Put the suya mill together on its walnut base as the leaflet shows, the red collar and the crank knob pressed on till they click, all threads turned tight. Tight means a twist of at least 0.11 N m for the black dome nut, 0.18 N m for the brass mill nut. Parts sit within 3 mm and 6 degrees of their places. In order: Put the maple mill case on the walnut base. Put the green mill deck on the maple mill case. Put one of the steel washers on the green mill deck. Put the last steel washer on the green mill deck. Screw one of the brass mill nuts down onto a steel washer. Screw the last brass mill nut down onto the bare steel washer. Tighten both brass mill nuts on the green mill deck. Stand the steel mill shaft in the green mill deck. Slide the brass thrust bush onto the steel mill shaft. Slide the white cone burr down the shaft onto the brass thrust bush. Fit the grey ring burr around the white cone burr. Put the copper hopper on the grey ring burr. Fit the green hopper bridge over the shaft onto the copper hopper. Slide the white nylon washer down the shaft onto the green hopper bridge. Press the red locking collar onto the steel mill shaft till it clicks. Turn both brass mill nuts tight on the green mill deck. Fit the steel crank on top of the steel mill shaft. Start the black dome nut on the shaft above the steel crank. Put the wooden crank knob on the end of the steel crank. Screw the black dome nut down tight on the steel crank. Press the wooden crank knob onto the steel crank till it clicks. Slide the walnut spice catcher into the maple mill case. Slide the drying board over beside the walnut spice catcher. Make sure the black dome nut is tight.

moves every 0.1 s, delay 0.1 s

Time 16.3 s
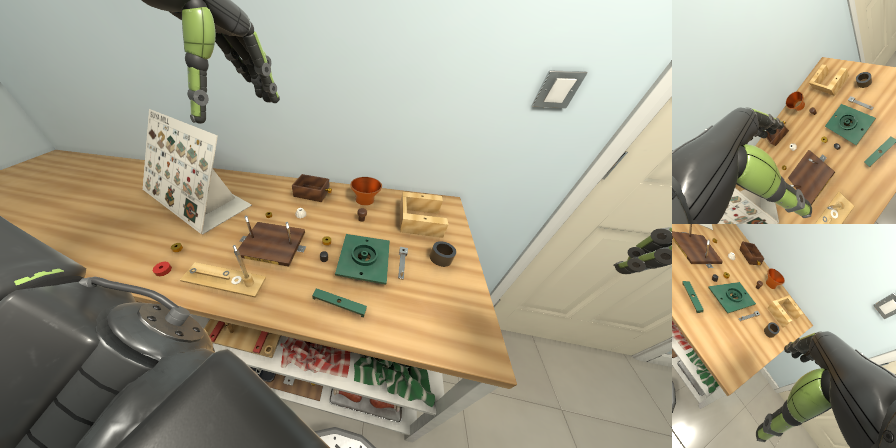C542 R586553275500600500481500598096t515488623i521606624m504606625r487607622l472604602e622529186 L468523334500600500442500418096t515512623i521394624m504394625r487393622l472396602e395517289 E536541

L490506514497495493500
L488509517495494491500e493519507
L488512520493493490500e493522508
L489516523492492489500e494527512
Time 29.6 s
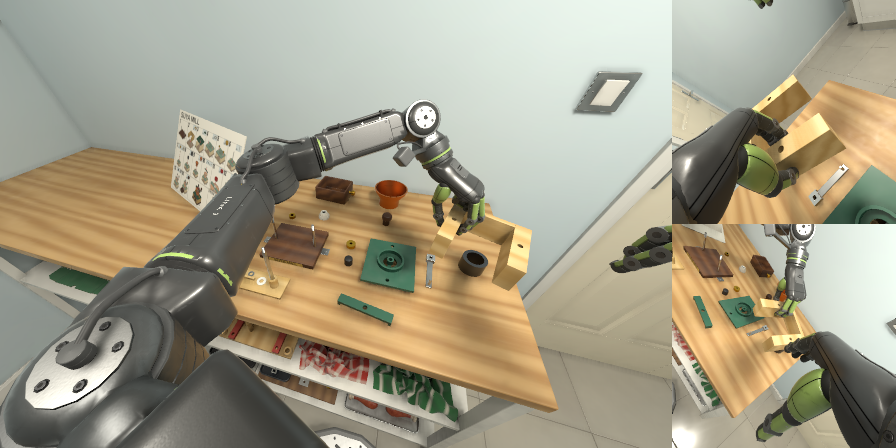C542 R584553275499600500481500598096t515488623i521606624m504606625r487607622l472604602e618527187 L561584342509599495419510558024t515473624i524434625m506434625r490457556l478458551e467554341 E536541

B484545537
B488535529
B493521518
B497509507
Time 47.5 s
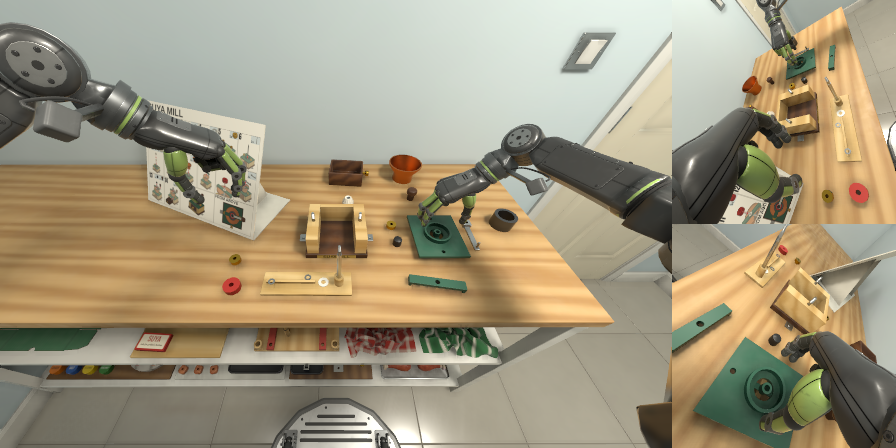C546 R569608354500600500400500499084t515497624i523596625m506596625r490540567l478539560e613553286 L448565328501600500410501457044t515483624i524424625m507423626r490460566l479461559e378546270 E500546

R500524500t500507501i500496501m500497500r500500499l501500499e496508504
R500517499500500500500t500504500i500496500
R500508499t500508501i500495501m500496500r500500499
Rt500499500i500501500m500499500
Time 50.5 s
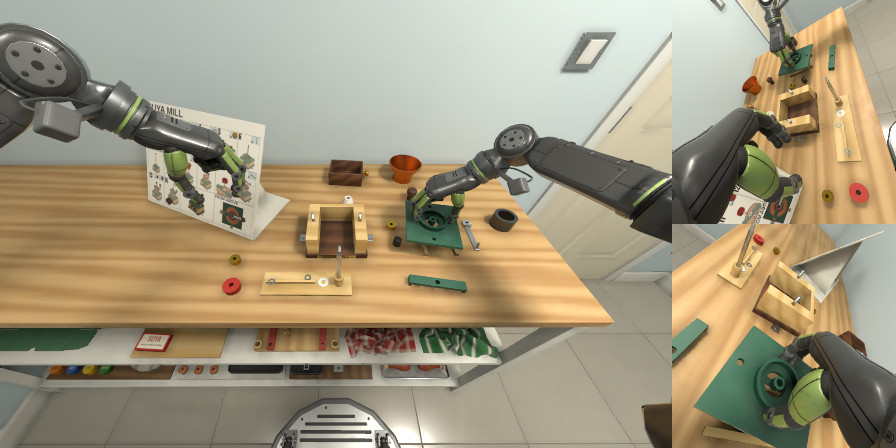C546 R560604354500600499402500520063t515507625i524585625m506584625r490542556l478542551e614551285 L448565328501600500410501457044t515483624i524424625m507423626r490460566l479461559e377546270 E500546

R471479499501520500500
R472479499500520500500
R472481499500521500500
R473482499500521501500
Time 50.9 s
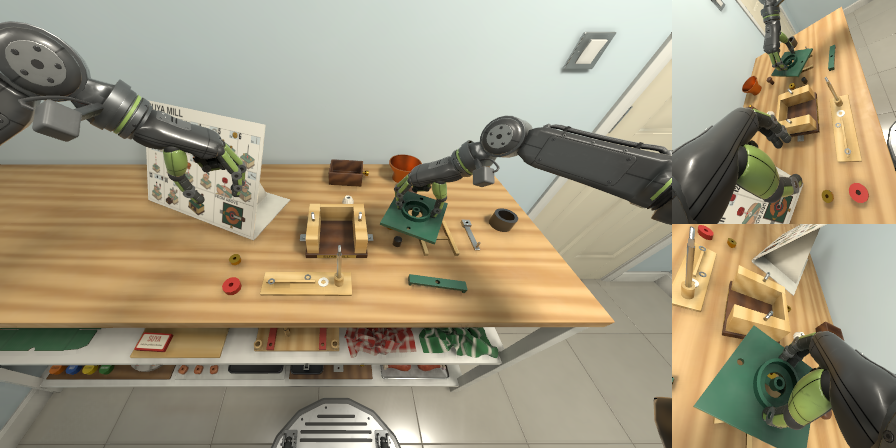C546 R548596354500600500413500549063t515507625i524585625m506584625r490542556l478542551e614544284 L448565328501600500410501457044t515483624i524424625m507423626r490460566l479461559e377545270 E500546

R473484499500520501500
R472486499500520500500
R470488499500521500500
R468490500500521501500e475475513
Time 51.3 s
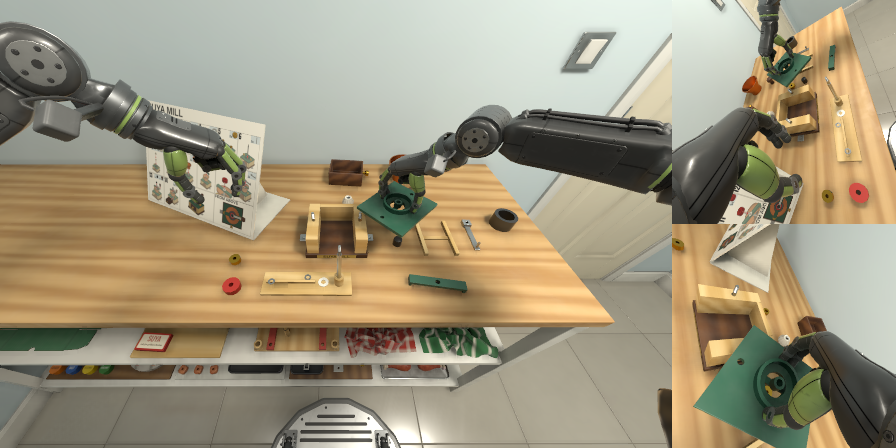C546 R536591354500600500432500573063t515507625i524585625m506584625r490542556l478542551e610535286 L448565328501600500410501457044t515483624i524424625m507423626r490460566l479461559e377545270 E500546

R466492500500521501500
R465494499500521500500
R465497499500521500500
R466499499500520501500
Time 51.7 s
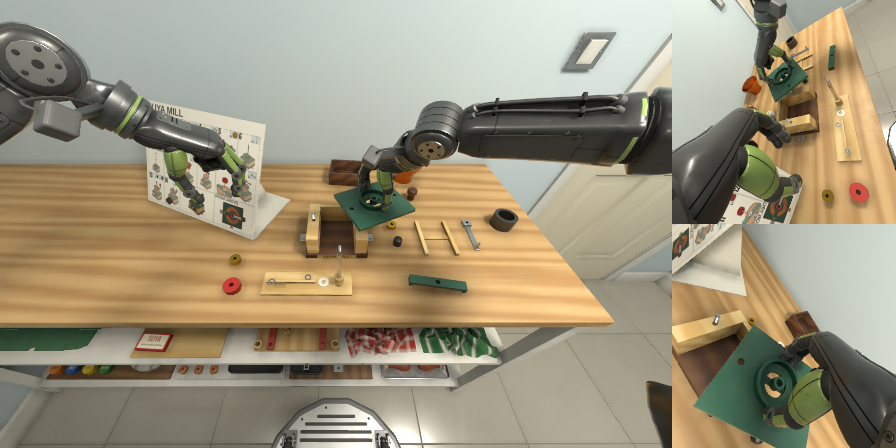C546 R521589355500600500457500590063t516507625i524585625m506584625r490542556l478542551e598525292 L448565328501600500410501457044t515483624i524424625m507423626r490460566l479461559e378545270 E500546

R467499499500520501500
R470499499500519500500e458490514
R473500499500517500500e460492511
R481500500501514501500
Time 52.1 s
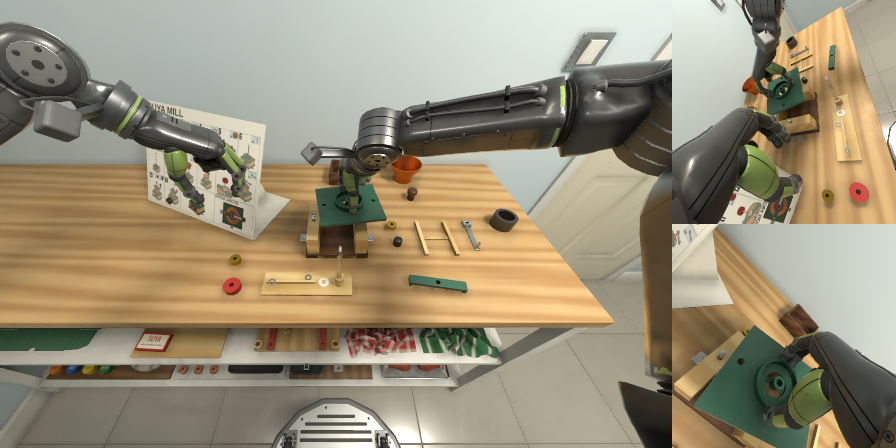C546 R506590354500600500485500599063t516507625i524585625m506584625r490542556l478542551e581521299 L448565328501600500410501457044t515483624i524424625m507423626r490460566l479461559e378545269 E500546

R488501499500510501500
R494505499500506500500
R496510499t500523498m500489499r500501500
R499507499
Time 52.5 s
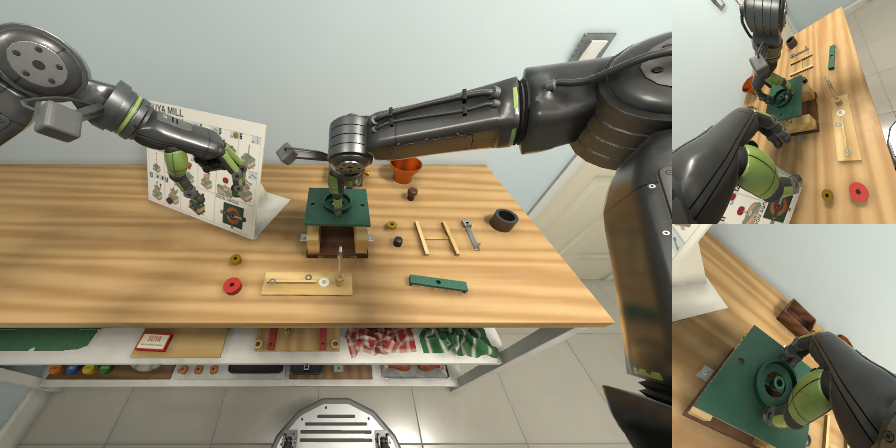C546 R501593355500600500498500600063t516507625i524585625m506584625r490542556l478542551e571520301 L449565328501600500410501457044t515483624i524424625m507423626r490460566l479461559e378545270 E500546

hold
R501497498
hold
hold
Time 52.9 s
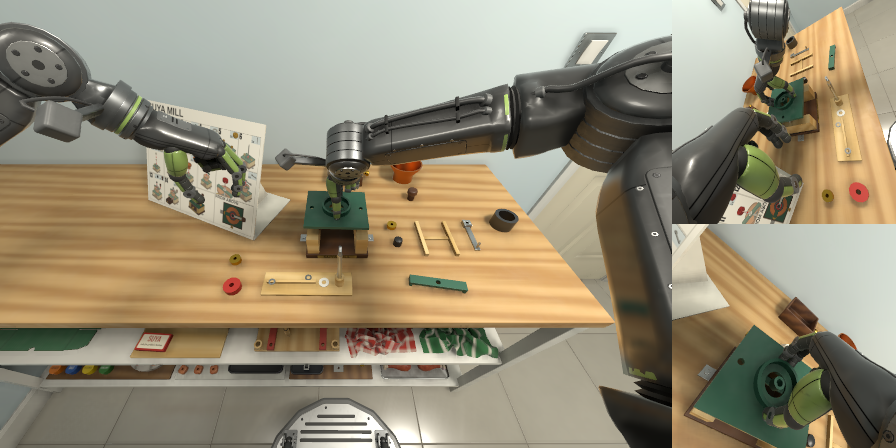C546 R500594355500600500498500600063t515507625i524585625m506585626r490543556l478542551e570521302 L449565328501600500410501457044t515483624i524424625m507423626r490460566l479461559e378545269 E500546

hold
hold
R502498499
hold
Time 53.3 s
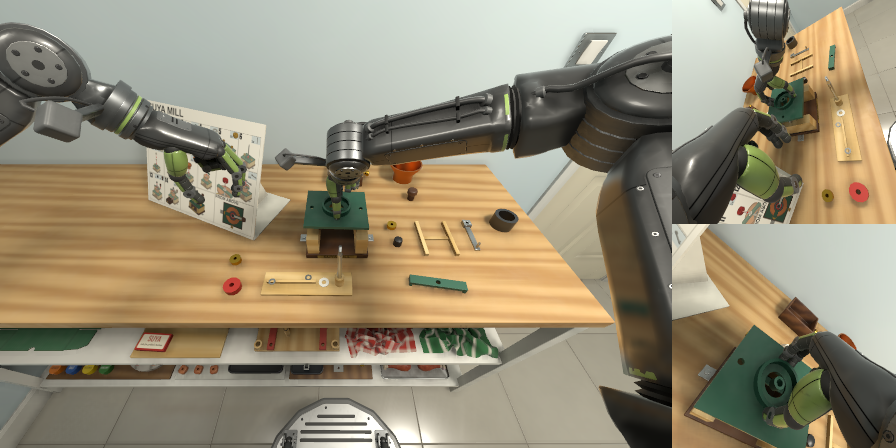C546 R500594355500600500498500600063t515507625i524585625m506585626r490543556l478542551e570521302 L449565328501600500410501457044t515483624i524424625m507423626r490460566l479461559e378545269 E500546

hold
hold
R501498499500500499500
R501499498500499497500
R501501498500499497500
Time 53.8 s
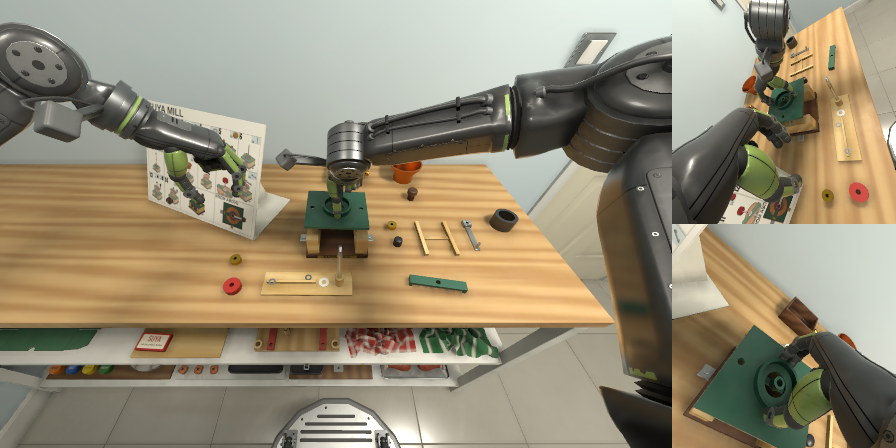C546 R501594355500600500498500600063t515507625i524585625m506585626r490543556l478542551e570521302 L449565328501600500410501457044t515483624i524424625m507423626r490460566l479461559e378545270 E500546

R501503498
R501504498
R501503498
R501503498
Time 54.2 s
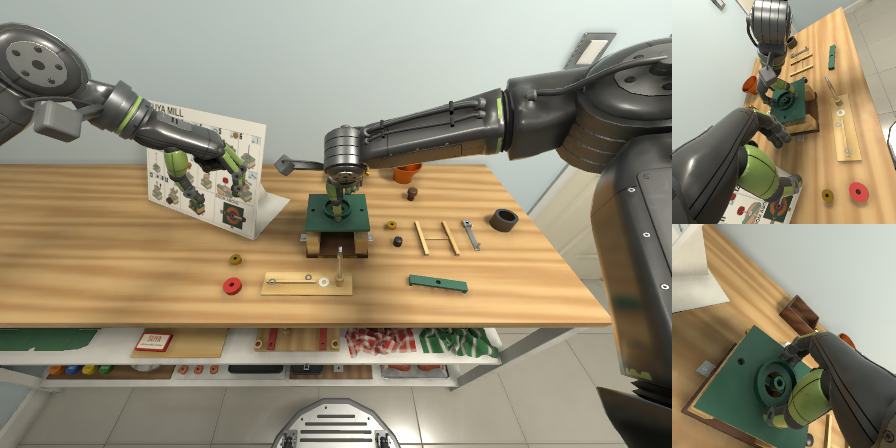C546 R501596354503600500497500600063t515507625i524585625m506585626r490543556l478542551e569522303 L449565328501600500410501457044t515483624i524424625m507423626r490460566l479461559e378545270 E500546

R501504498e500509504
R501504499
R501503499
R501503499
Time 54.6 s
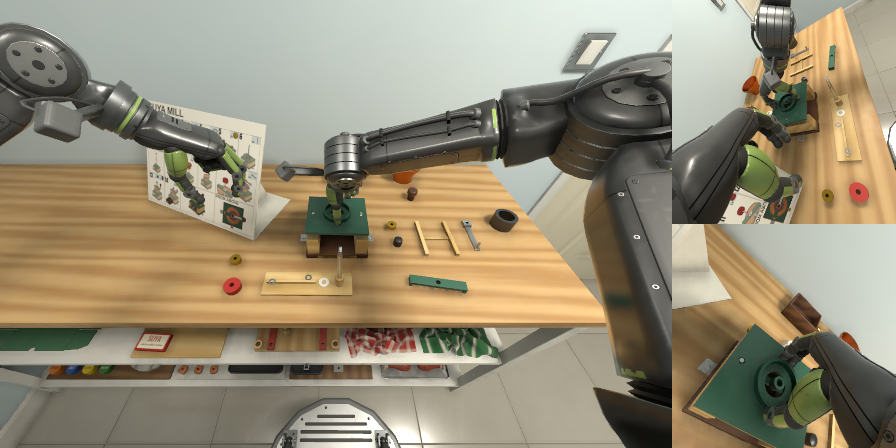C546 R501599354503600500497500600063t515507625i524585625m506585626r490543556l478542551e569525304 L449565328501600500410501457044t515483624i524424625m507423626r490460566l479461559e378545270 E500546

R501503498e499508503
R501503499
R501503499
R501503499
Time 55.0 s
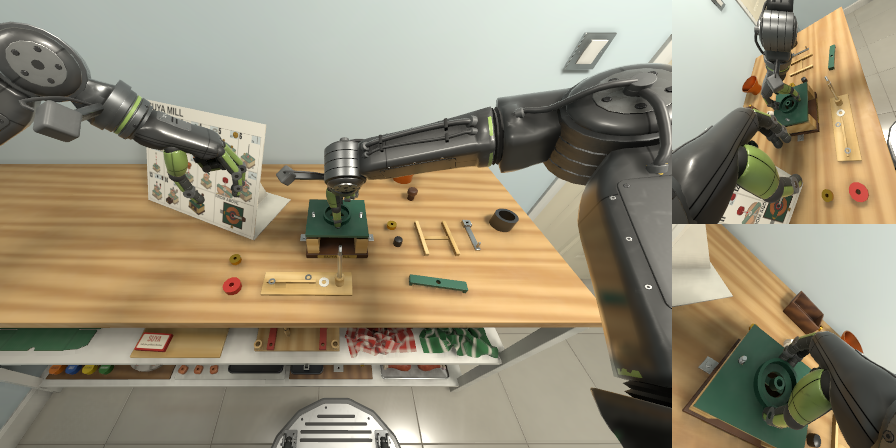C546 R501601354503600500497500600063t515507625i524585625m506585626r490543556l478542551e569527305 L448565328501600500410501457044t515483624i524424625m507423626r490460566l479461559e378545270 E500546

R501504498
hold
R501498499
hold
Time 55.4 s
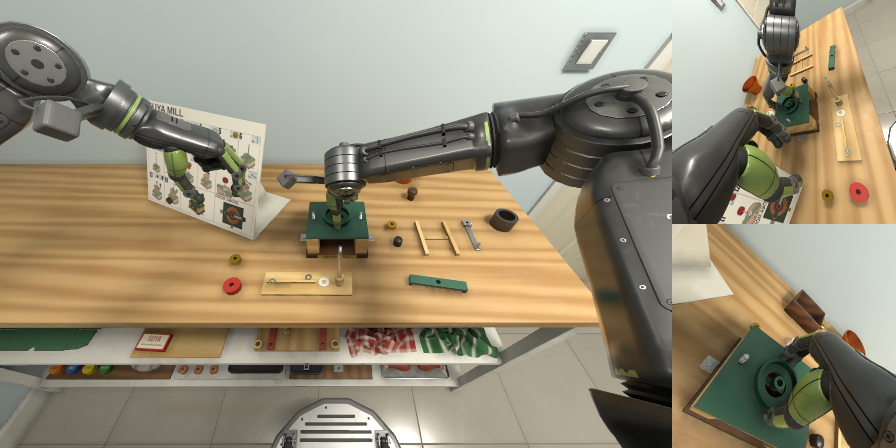C546 R501603354503600500498500600063t515507625i524585625m506585626r490543556l478542551e569528305 L449565328501600500410501457044t515483624i524424625m507423626r490460566l479461559e378545270 E500546

R501498499
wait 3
R501499499t501521498i499490500m500489498
Rt500510500i500496500m500495499
Rt500499500i500501500m500501500
Rt500497500i500502500m500503500
Rt500496500i500504500m500504500
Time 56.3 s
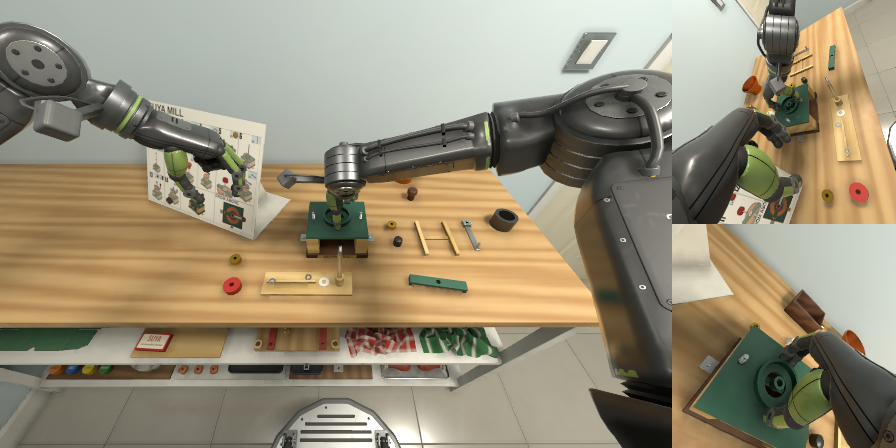C546 R501603354503600500497500600066t515505625i524586625m506586626r490543556l478542551e569528305 L449565328501600500410501457044t515483624i524424625m507423626r490460566l479461559e378545270 E500546

Rt500493500i500509500m500509500r500499502l500499501
Rt500495500i500507500m500507500r500500504l500499503
Rt500498500r500499503l500499503
Rr500497504l501499506
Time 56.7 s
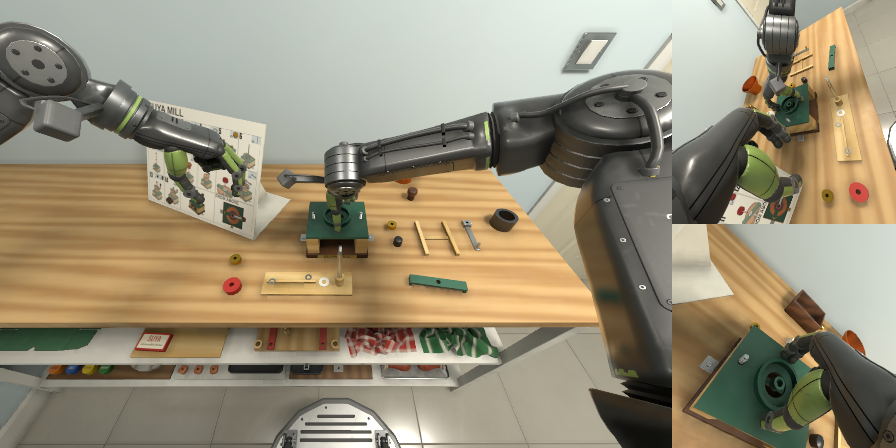C546 R501603354503600500497500600081t515498625i524594625m506594626r490542559l478541553e569528305 L449565328501600500410501457044t515483624i524424625m507423626r490460566l479461559e378545270 E500546

Rr500498504
Rr500499504l501499504
hold
Rr500500502
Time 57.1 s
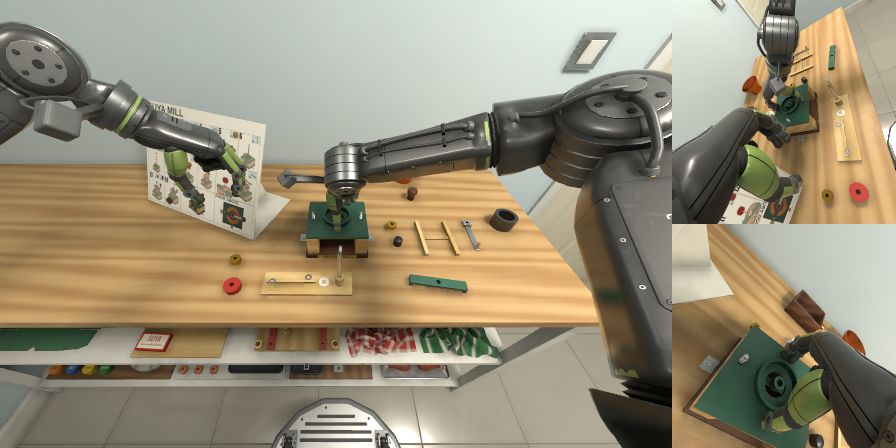C546 R501603354503600500497500600080t515499625i524594625m506594626r490540564l479539559e569528305 L449565328501600500410501457044t515483624i524424625m507423626r490460566l479461559e378545270 E500546

Rr500500502
R501493499
R501485499
R501482499
R501483498
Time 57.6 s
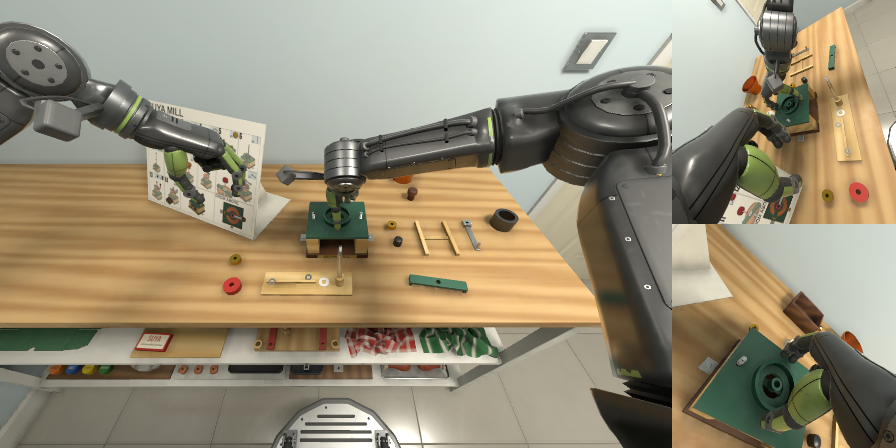C546 R501600354503600500497500600080t515499625i524594625m506594626r490540566l479539559e570527305 L449565328501600500410501457044t515483624i524424625m507423626r490460566l479461559e378545270 E500546

R501488499
hold
hold
hold
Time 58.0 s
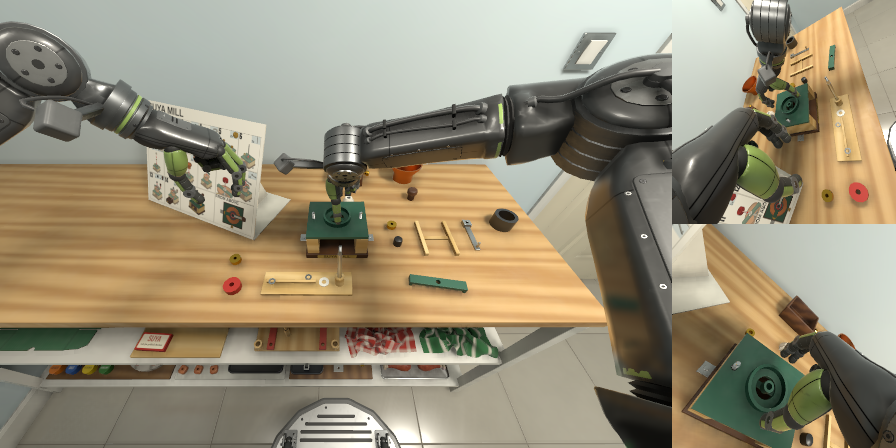C546 R501595355503600500497500600080t515499625i524594625m506594626r490540566l479539559e570525304 L449565328501600500410501457044t515483624i524424625m507423626r490460566l479461559e378545270 E500546

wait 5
Rt500499500i498503500m499492499
Rt500495500i495507500m499468487
Rt500491499i493509499m499457469
Rt500491498i494507498m500463458
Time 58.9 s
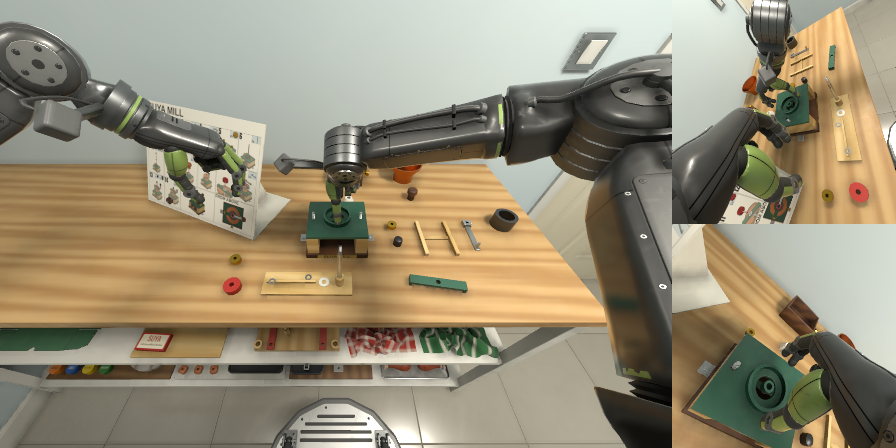C546 R501595354503600500497500600078t515497625i521598625m506580622r490540566l479539559e570525304 L449565328501600500410501457044t515483624i524424625m507423626r490460566l479461559e378545270 E500546

Rm501482469
Rm501494485
Rm501498493
Rm500500494
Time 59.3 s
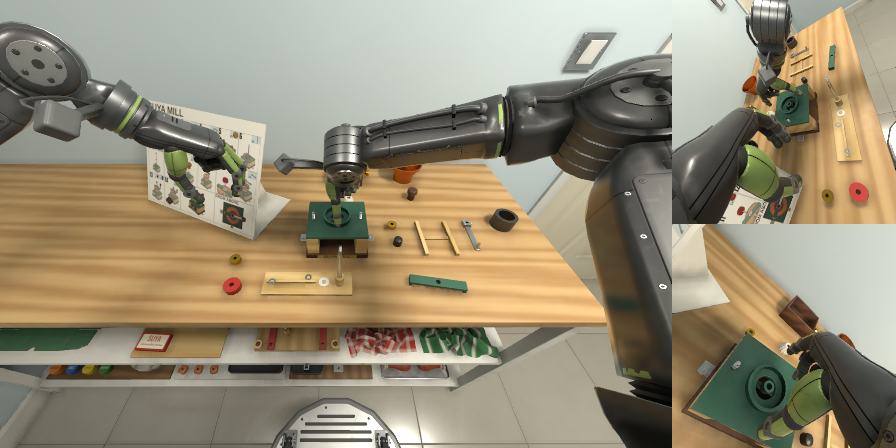C546 R501595354503600500497500600071t515488623i516605624m506544580r490540566l479539559e570525304 L449565328501600500410501457044t515483624i524424625m507423626r490460566l479461559e378545270 E500546

hold
hold
hold
R496497493t500515502i499484501
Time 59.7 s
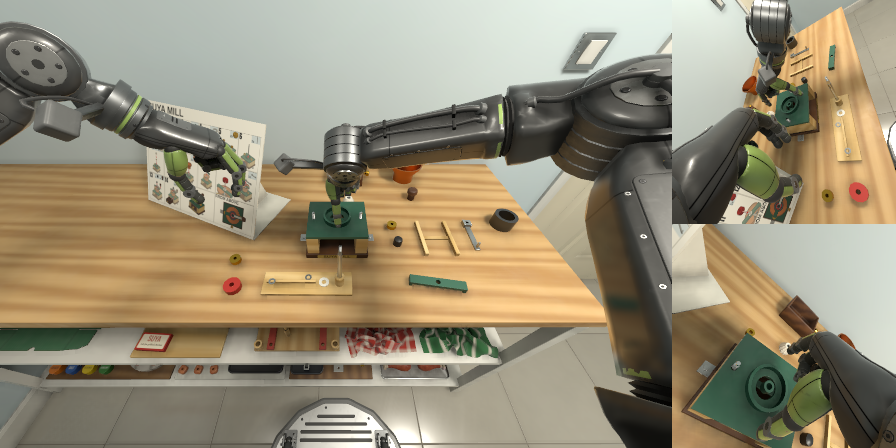C546 R501595354503600500497500600072t515488623i516605624m506544575r490540566l479539559e570525304 L449565328501600500410501457044t515483624i524424625m507423626r490460566l479461559e378545270 E500546

R490495487500499502500t500518498i499481497
R486494483t500516496i500484493
R484493481500499503500t500511488i501487483
R482493479500498503500t501510485i501489487e491493498
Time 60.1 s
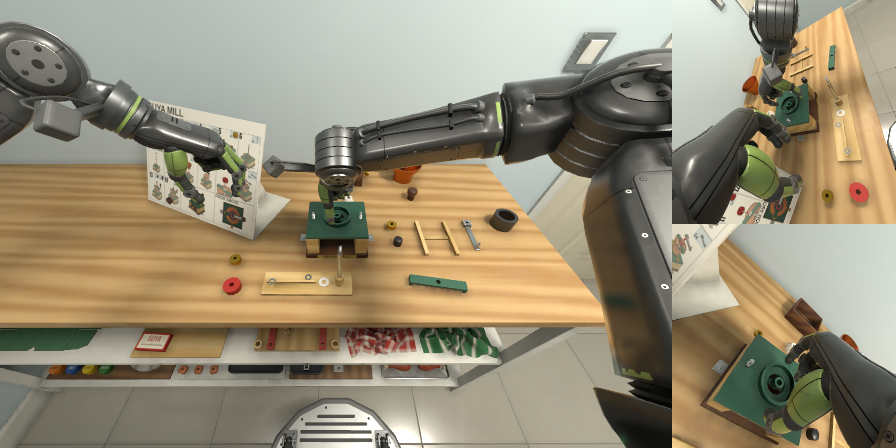C546 R496594349501600500496500600042t515507620i515584619m506544574r490540566l479539559e569524304 L448565328501600500410501457044t515483624i524424625m507423626r490460566l479461559e378545270 E500546

R481494478500498503500t501512488i501490492
R481496478500498503500t501513494i501491499
R480499477500498503500t501510498i501495500
R481502478500498503500t501508499i500495500
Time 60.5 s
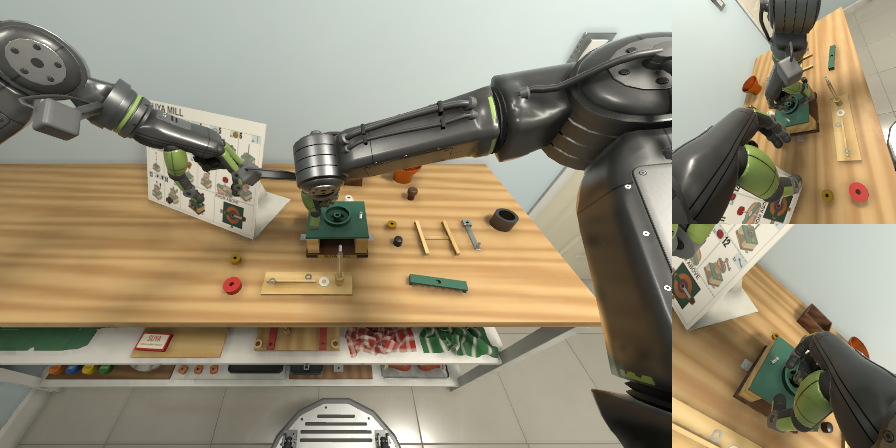C546 R487592340496600500493499600020t516522607i517570608m506544574r490540566l479539559e565521303 L449565328501600500410501457044t515483624i524424625m507423626r490460566l479461559e378545270 E500546

R481506478500498504500t500497499i500498499
R482509479500498504500t500499499i501495498m500500498r500501498l500500499
R482512479500498504500t501500500i500498500m501500500r500501500l500500501e485504503
R483514480499498504500m500500501r500500501l500500501
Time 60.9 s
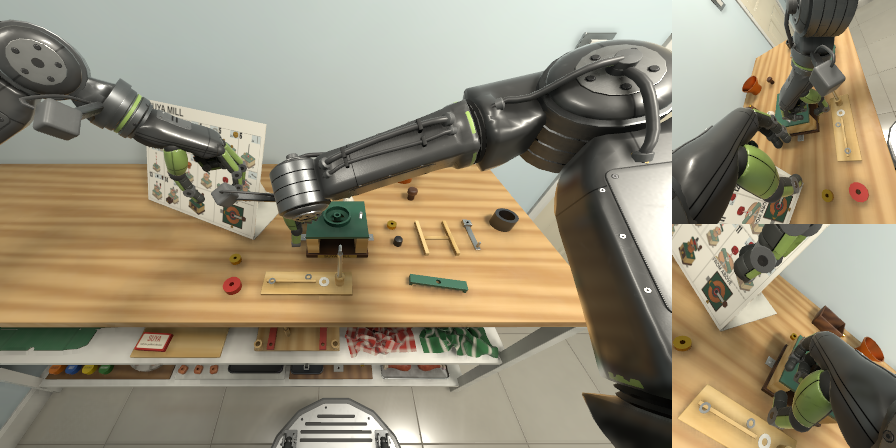C546 R478595331491600500491499600016t517524606i518566607m506544573r490540565l479539559e559523304 L449565328501600500410501457044t515483624i524424625m507423626r490460566l479461559e378545270 E500546

R485516481499498503500t500500501m500500501
R486516483500499503500t500505499i501495498m500500498r500500499l500500498
R487514484500499503500t500502500i500500499m499500500r500500499l501500500
R489514485500498503500t500504499i500497499m500500499l501500499
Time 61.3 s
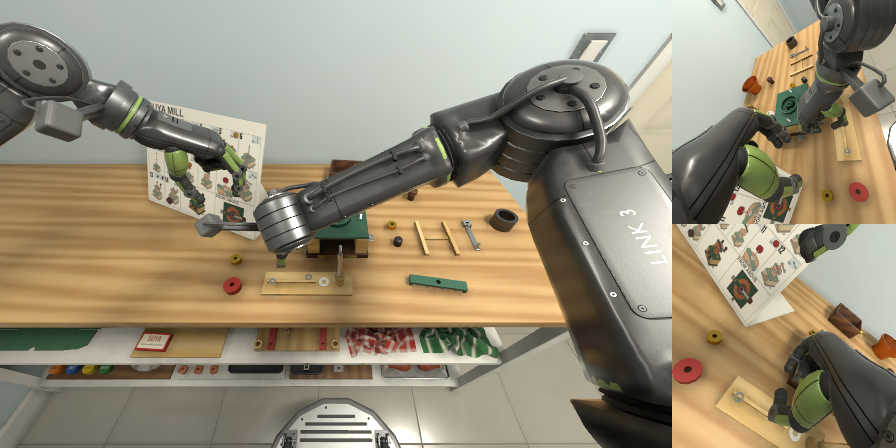C546 R471603323486599499488499599011t517528606i518564607m506544573r490540565l478539559e553526306 L449565328501600500410501457044t515483624i524424625m507423626r490460566l479461559e378545270 E500546

R490514488500498503500t500500501i500502501m500500501r500500501l500500501e492517505
R492514491e495525507
R494513494m500500501e494526506
R496513496t500499500e496523505
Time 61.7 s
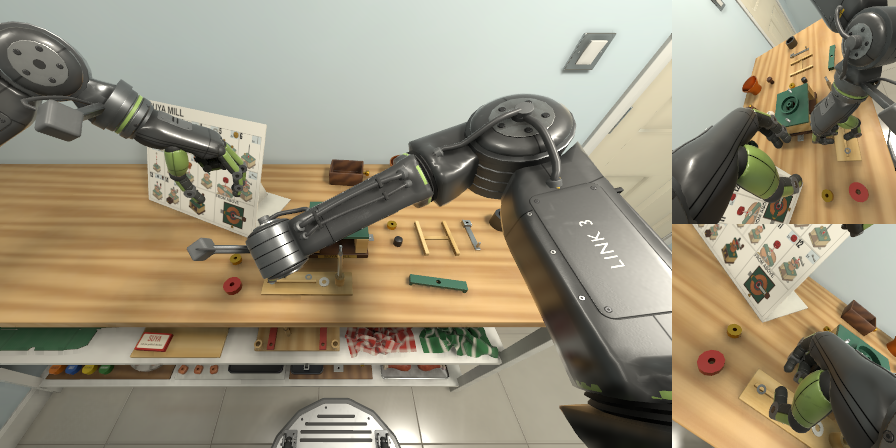C546 R466609318483599498486499599011t517529607i518565607m506543574r490540566l478539560e549534308 L449565328501600500410501457044t515483624i524424625m507423626r490460566l479461559e378545270 E500546

R498512497e498520504
R499509498e499518503
R499507499e499514502
R500504499
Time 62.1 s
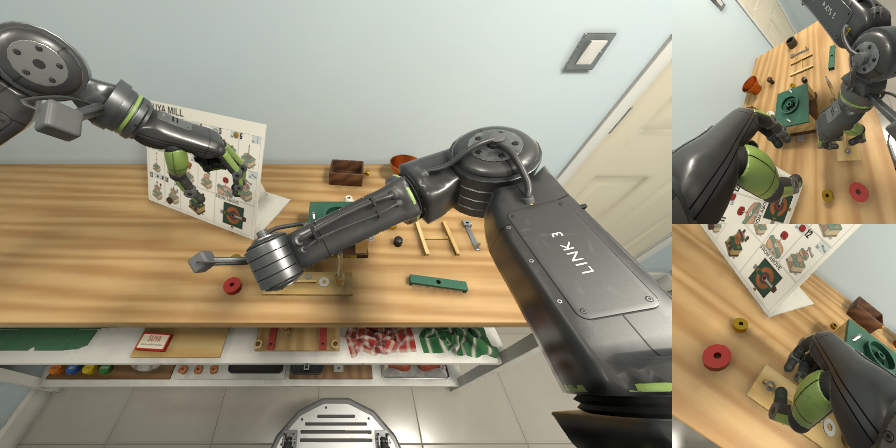C546 R465614318483599498486499599012t517528607i518565607m506543574r490540566l478539560e548543310 L449565328501600500410501457044t515483624i524424625m507423626r490460566l479461559e378545270 E500546

hold
hold
R500509499e498514501
R498519500e498528502
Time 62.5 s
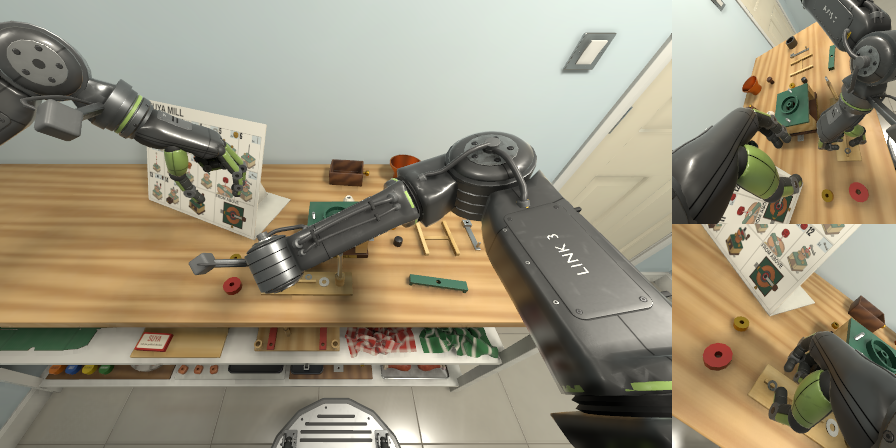C546 R464615318483599499486499599012t517528607i518565607m506543574r490540566l478539560e548544310 L449565328501600500410501457044t515483624i524424625m507423626r490460566l479461559e378545270 E500546

R498520500e499529502
R499513499e498520500
R500506499e500511500
Re500504500
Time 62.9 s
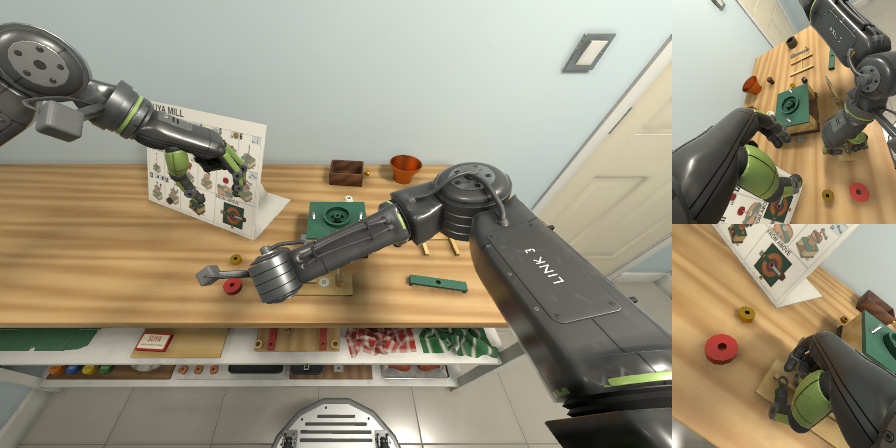C546 R463623318483599498486499599012t517528607i518565607m506543574r490540566l478539560e548555310 L449565328501600500410501457044t515483624i524424625m507423626r490460566l479461559e378545270 E500546

R501499499
Rt500505500i500496501
hold
Ri500495500
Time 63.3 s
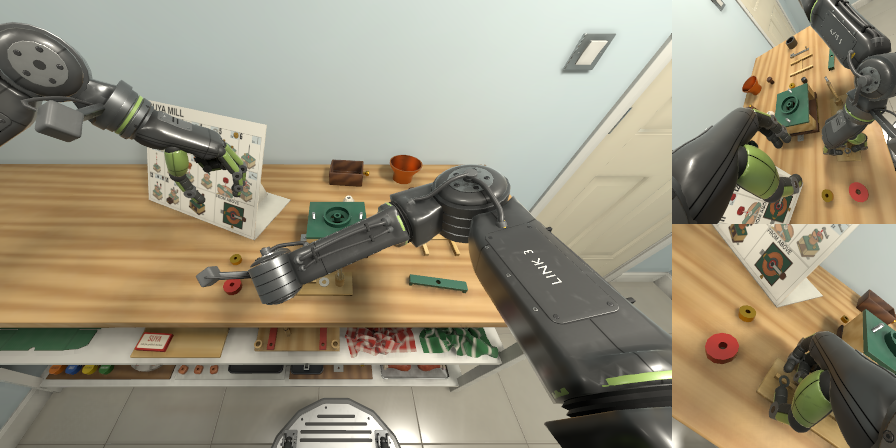C546 R463624318483599499486499599008t517530607i518564608m506543574r490540566l478539560e548556310 L449565328501600500410501457044t515483624i524424625m507423626r490460566l479461559e378545270 E500546

Rt500502500i500494500
Ri501494500
Rt500502500i501494500
Rt500500498i500499498
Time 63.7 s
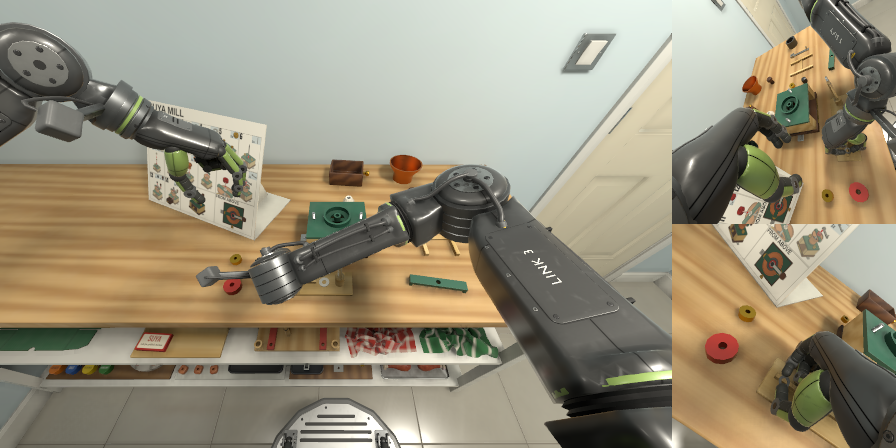C546 R463624318483599499486499599003t517533607i518558609m506543574r490540566l478539560e548556310 L449565328501600500410501457044t515483624i524424625m507423626r490460566l479461559e378545270 E500546

Rt501503497i501498497m500500497r500500497l501500497
hold
Rt500504499i500496499m500500497r500500497
Rt500502499i500497499m500500497r500500497l501500497
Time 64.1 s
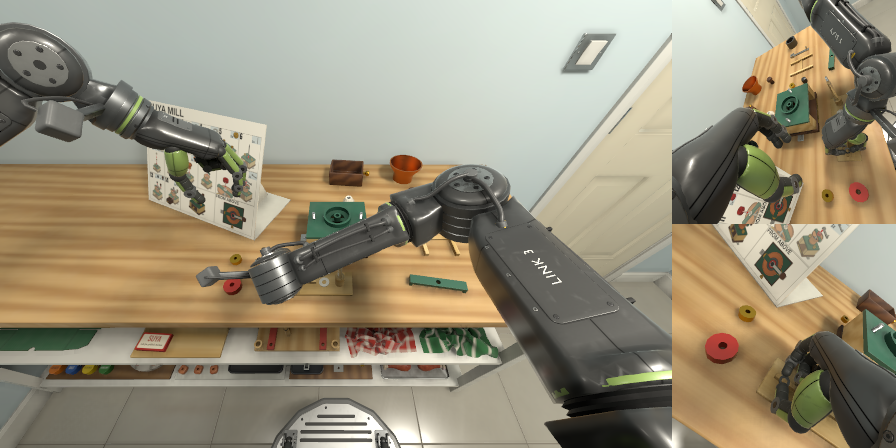C546 R463624318483599499486499599002t518533606i519558607m506543571r490540563l479539557e548556310 L449565328501600500410501457044t515483624i524424625m507423626r490460566l479461559e378545270 E500546

Rt500501499m500500497
Rr500501498l500501498
R501497499i500497499
R501484499e503504500
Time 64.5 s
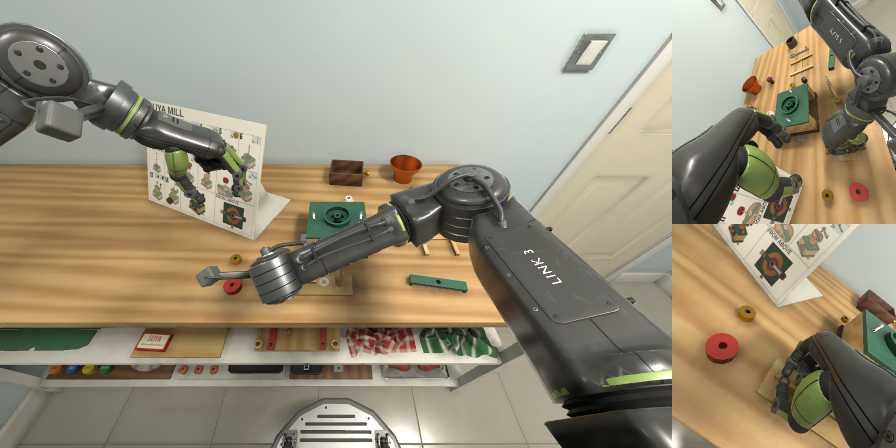C546 R463624318483599499486499599002t518533606i519558608m506543568r490541561l479540555e548556310 L449565328501600500410501457044t515483624i524424625m507423626r490460566l479461559e378545270 E500546

R502470500e508499501
R507465507500498500500e512487501 Le500501500
R512465515500497500500e519482501
R515467521500497500500e523480500
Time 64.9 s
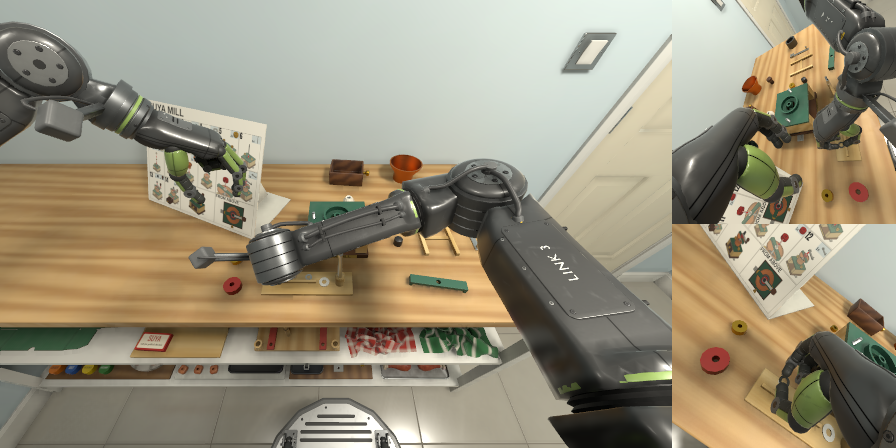C546 R465612320483599498485499599002t518533606i518558608m506543568r490541560l479540554e551554311 L449565328501600500410501457044t515483624i524424625m507423626r490460566l479461559e378545270 E500546

R518471524499497500500
R519473525499497500500
R520473527500497500500
R522481530500497500500
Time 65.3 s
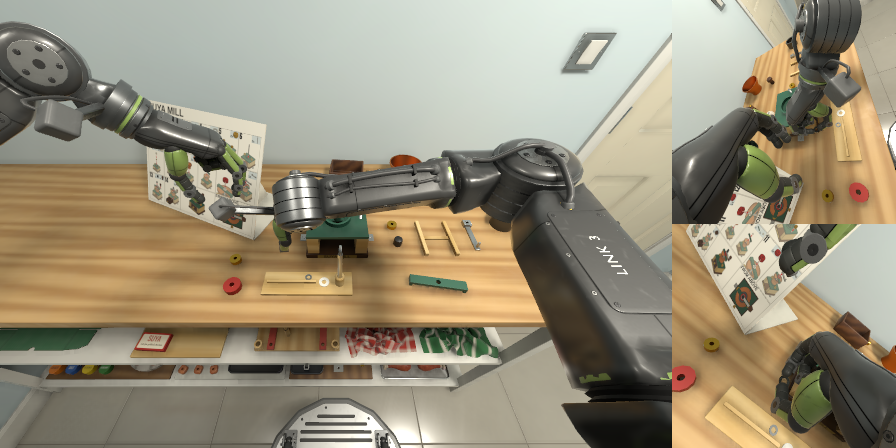C546 R472599331484599497480500598002t518533606i518558608m506543568r490541560l479540554e562547310 L449565328501600500410501457044t515483624i524424625m507423626r490460566l479461559e378545270 E500546

R523489532500497500500
R523497532500498500500
R523504530500498500500e517504497
R520507526500498500500
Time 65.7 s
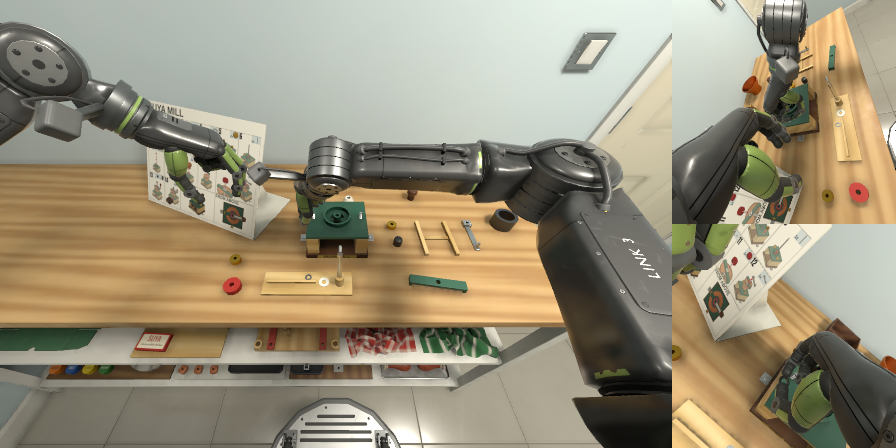C546 R482596345484599495476501597002t518533606i518558608m506543568r490541560l479540554e571546309 L449565328501600500410501457044t515483624i524424625m507423626r490460566l479461559e378545270 E500546

R517508521500498500500
R511511513
R505512506
R502507501
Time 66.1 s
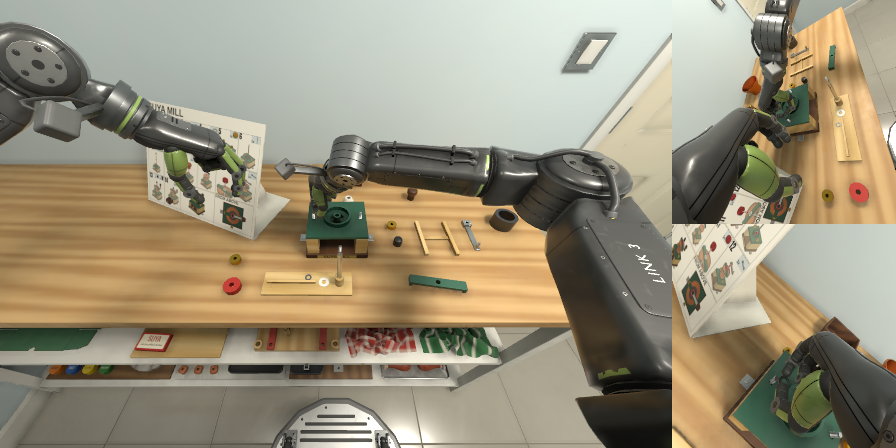C546 R488600354484599495474501596002t518533606i518558608m506543568r490541560l479540554e576549308 L448565328501600500410501457044t515483624i524424625m507423626r490460566l479461559e378545270 E500546

hold
R501499498
hold
hold
